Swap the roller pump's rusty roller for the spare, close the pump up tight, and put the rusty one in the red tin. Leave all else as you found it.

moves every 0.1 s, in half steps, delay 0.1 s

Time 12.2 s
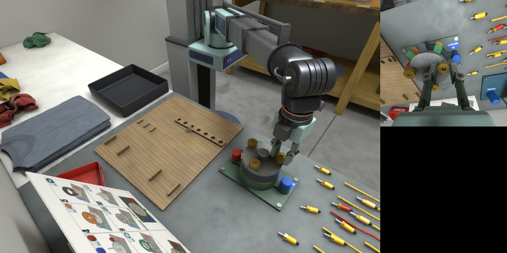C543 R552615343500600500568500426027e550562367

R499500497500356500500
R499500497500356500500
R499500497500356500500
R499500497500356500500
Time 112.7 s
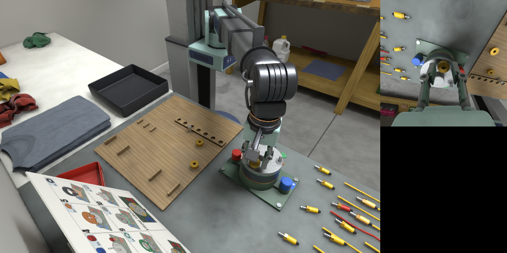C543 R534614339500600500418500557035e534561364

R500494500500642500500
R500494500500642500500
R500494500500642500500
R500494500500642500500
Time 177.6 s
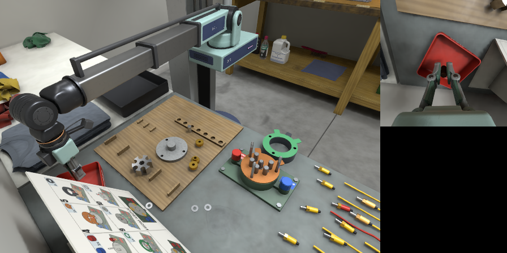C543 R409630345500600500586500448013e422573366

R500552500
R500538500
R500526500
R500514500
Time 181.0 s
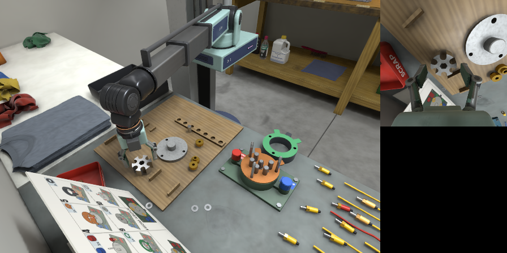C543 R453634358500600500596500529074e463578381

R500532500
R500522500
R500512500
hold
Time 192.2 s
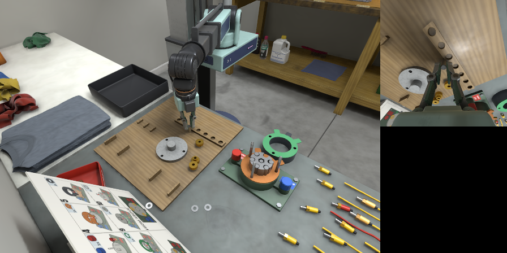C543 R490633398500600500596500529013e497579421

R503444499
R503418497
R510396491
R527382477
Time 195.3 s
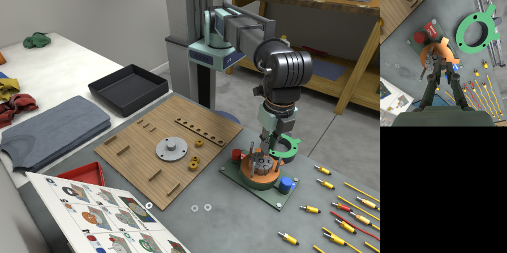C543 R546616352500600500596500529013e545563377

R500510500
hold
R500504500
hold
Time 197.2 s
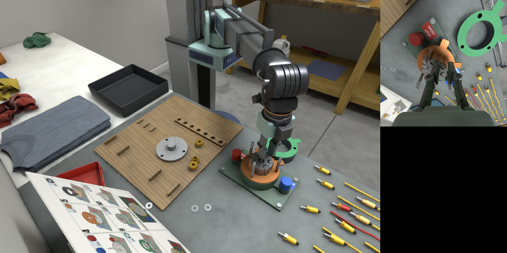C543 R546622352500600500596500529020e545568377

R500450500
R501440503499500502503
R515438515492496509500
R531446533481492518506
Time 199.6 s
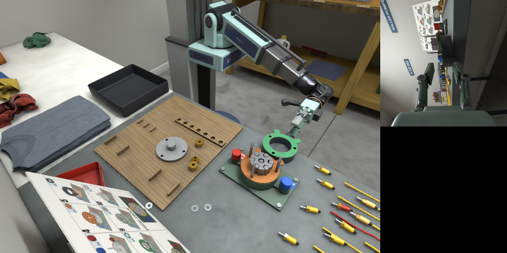C543 R582639390432504427503600502044e607630451

hold
hold
hold
R492500492
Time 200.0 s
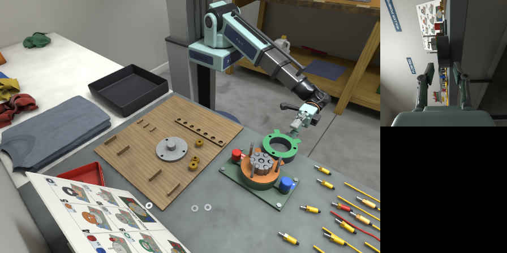C543 R582641390432500427500600500044e607633451

R483500484
R477500477
R476500474
R479500478
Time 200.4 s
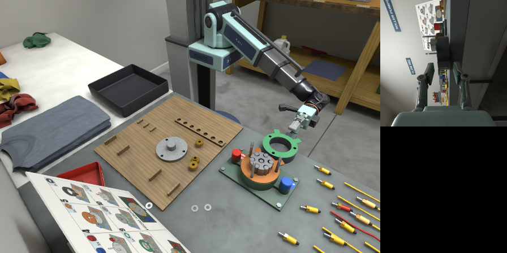C543 R579642388432500427500600500044e605633449

R482500481
R489500486
R492500492
hold
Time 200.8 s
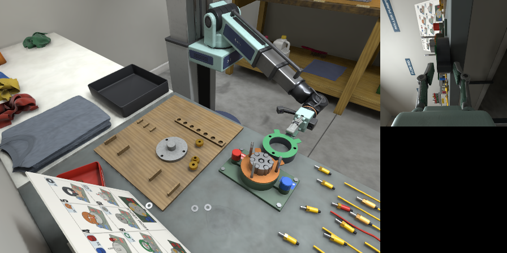C543 R577642384432500427500600500044e603633446

hold
R500500500500500500474
hold
hold
hold
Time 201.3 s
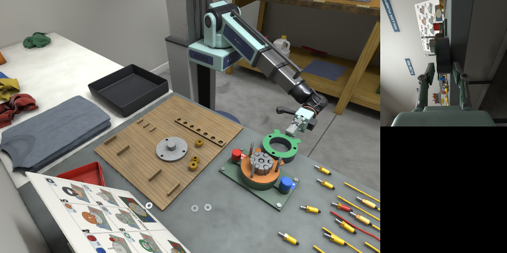C543 R576642384432500427500600500034e603633446

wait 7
R500496500
hold
hold
R500494500497498503500
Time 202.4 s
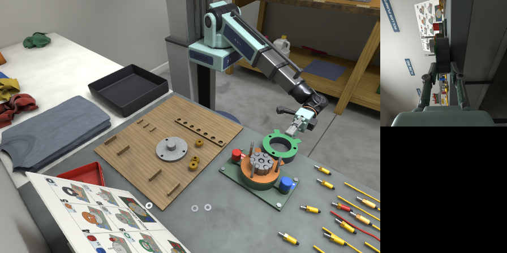C543 R576642384431501427500600501030e603633446

R500490500496498505500
R500484500493498506500
R500474500492500508500
R499460502
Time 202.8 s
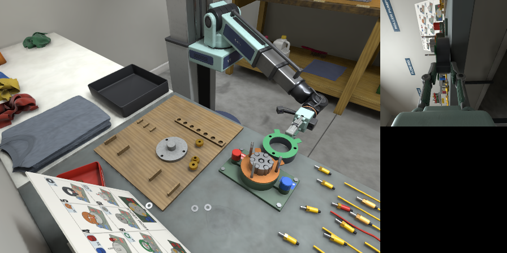C543 R576641384432500427500600500030e602632446

R499440502
R499418502492500508500
R499406502
R497400501
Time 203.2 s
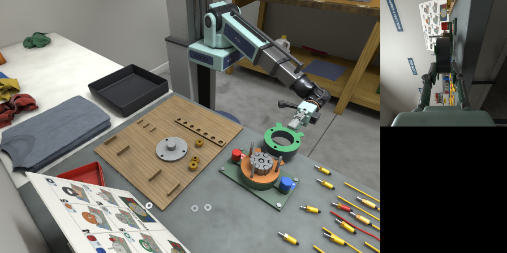C543 R576632384432499427499600499030e602627446

R497400501
R498400499
R497404497
R486416483
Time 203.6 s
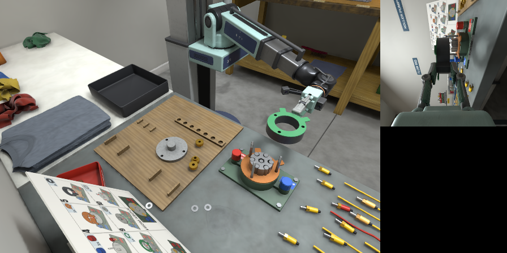C543 R576614384432499427499600499030e602611446

R469434467
R452460451
R441480440
R438492436
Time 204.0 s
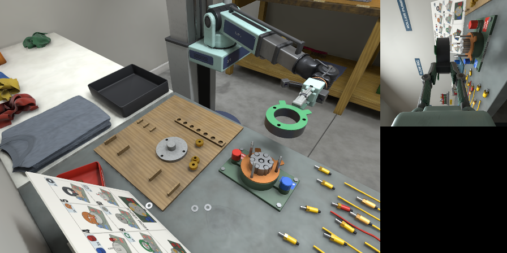C543 R571606378432498427499600499030e598605443

R437496433
R437496435
R438498436
R447508446
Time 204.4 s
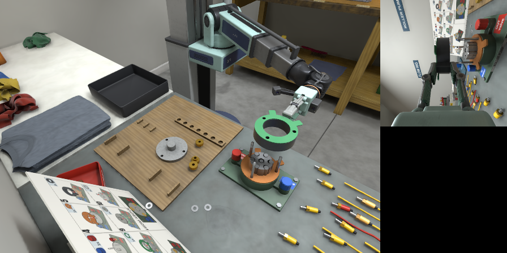C543 R560607367432498427498600499030e590605433

R461518459
R477524477
R491522490
R498512499
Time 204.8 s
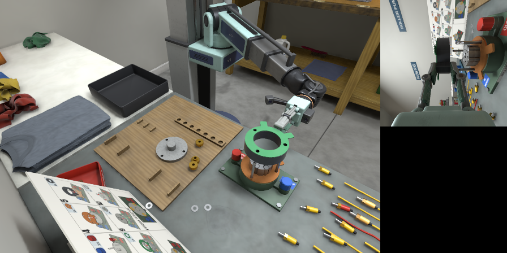C543 R554611360432498427499600499030e584609425

hold
hold
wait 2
R499494502493500506500
R499496502
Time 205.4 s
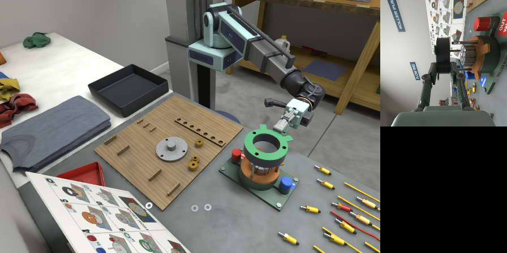C543 R554612360432498427499600499030e584610425

R499498502
R499502502493500506500
R499504502
R499504502
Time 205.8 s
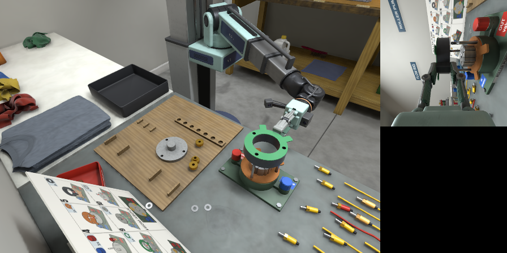C543 R554613360432497427498600498030e584611425

R500504500
hold
hold
R499496502
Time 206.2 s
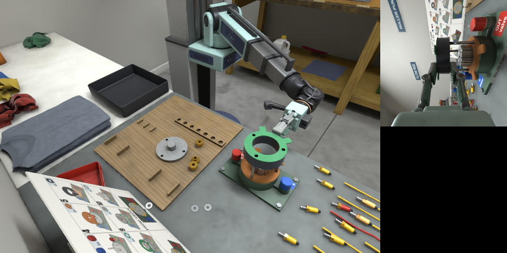C543 R554614360432497427498600498030e584612425

hold
hold
hold
hold
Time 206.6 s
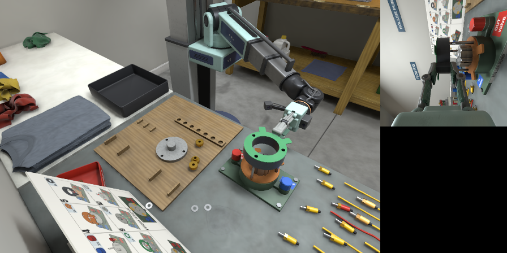C543 R554615360432497427498600498030e584612425

hold
R499492502
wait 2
R499500502
R499508502
R499518502
R499520502
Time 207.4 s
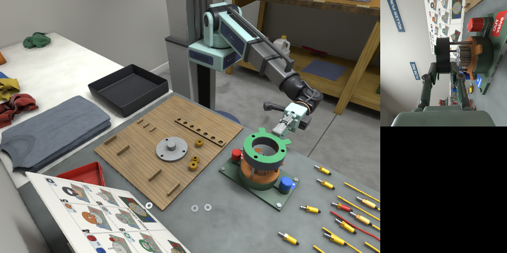C543 R554616360432497427498600498030e584613425

R500520500
R500518500
R500514500
R499510502
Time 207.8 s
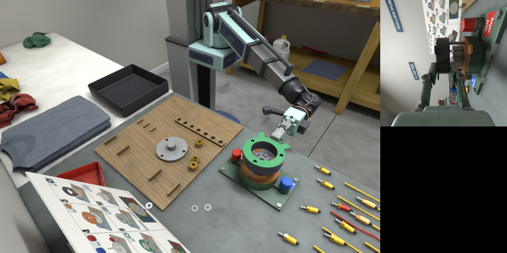C543 R554621360432497427498600498030e584617425

R499508502
R499506502
hold
hold
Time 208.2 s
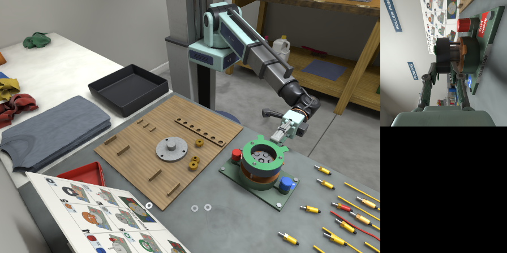C543 R554623360432497427498600498030e584619425

hold
R499500502
R499508502
R499516502
R500518500
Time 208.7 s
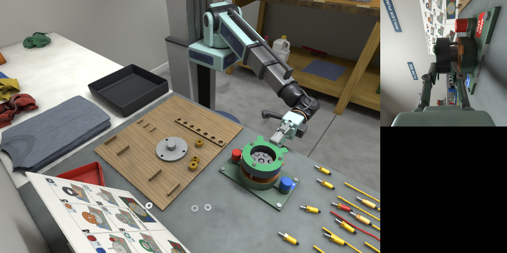C543 R554625360432497427498600498030e584621425

R500518500
R499514502496500505500
R501508503497500503500
R501502503
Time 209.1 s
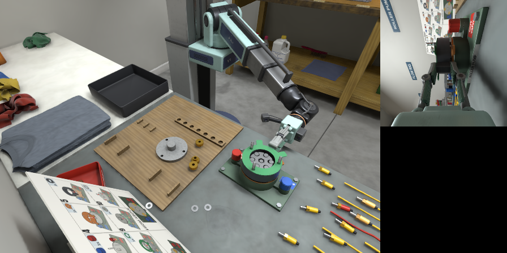C543 R554629360432497427498600498030e584624425

R499498502497500503500
R500502500503500499516
hold
hold
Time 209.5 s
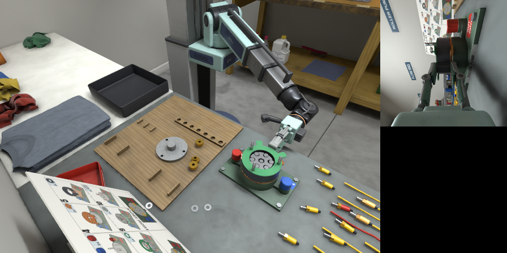C543 R554629360432499427499600499030e584624425

hold
hold
hold
hold
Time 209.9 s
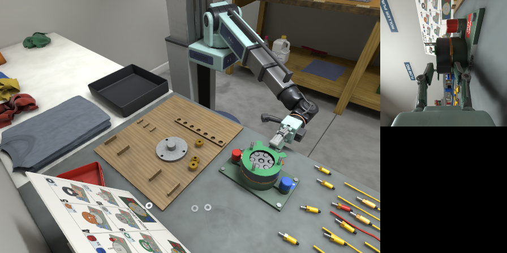C543 R554629360432499427499600499046e584624425

hold
hold
hold
R500502500
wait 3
R509500508
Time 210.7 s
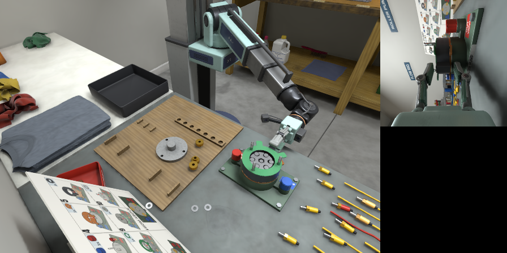C543 R554630360432499427499600500046e584624425

R519500521501500498500
R524498539506500496500
R517494551514500493500
R490488557530500487500
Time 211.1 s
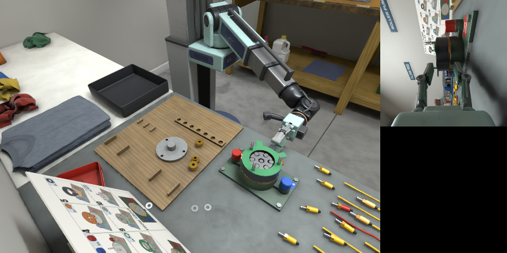C543 R557630364432501427500600501046e586624427

R464484558544500480500
R445480557552498475500
R435480555555496474500
R429480548554494471500
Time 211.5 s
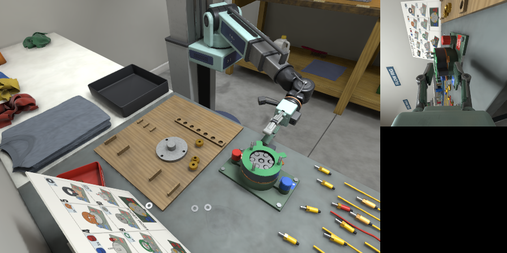C543 R551627374434526430511596525046e582611436

R424480543554492471500
R417482536554490471500
R409484528554488471500
R397486516552486470500
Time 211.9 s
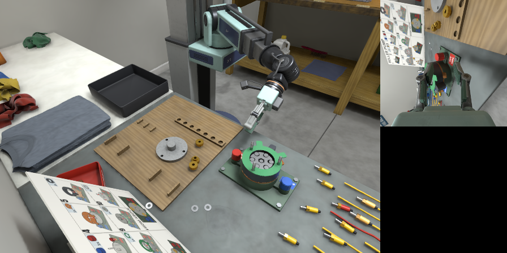C543 R538624381443557440524581554046e566593439

R387486505552486470500
R374488493552484470500
R367490486551484468500
R360490481549482467500
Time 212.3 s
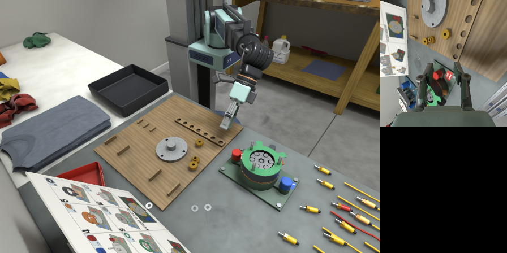C543 R519622382460581458531556577046e544580432

R358490480549482467500
R356492479548480464500
R358494480546480463500
R365508480544480465500
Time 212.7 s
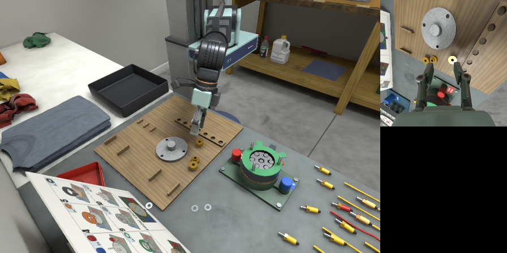C543 R495620378481596480530525592046e514570416

R381524483538482468500
R416538487527488479500
R452542494514494489500
R483530499506498496500
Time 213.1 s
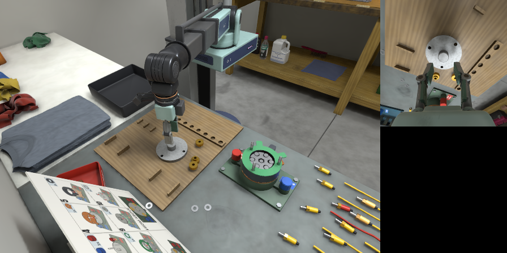C543 R476625376500600500523500597046e484571399

hold
R500506500
hold
hold
hold
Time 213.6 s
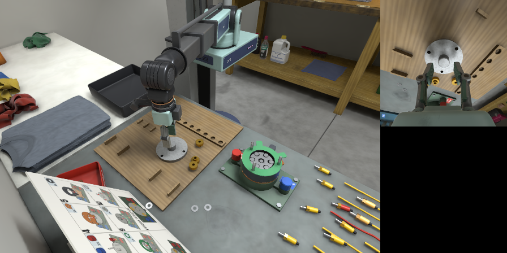C543 R475627376500600501523499597046e483573399

R500510500
R500520500
R500530500
R500534500
R500532500
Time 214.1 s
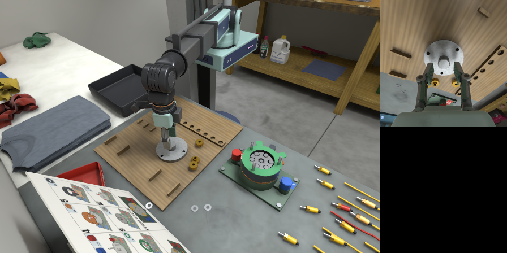C543 R475630376500600501523499597046e483575399

R500528500
R500518500
R500510500
hold
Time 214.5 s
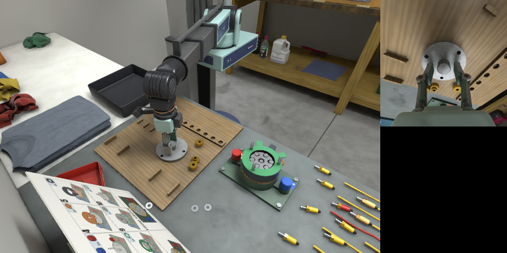C543 R475635376500600501523499597046e483580399

hold
R500500500500500500474
hold
hold
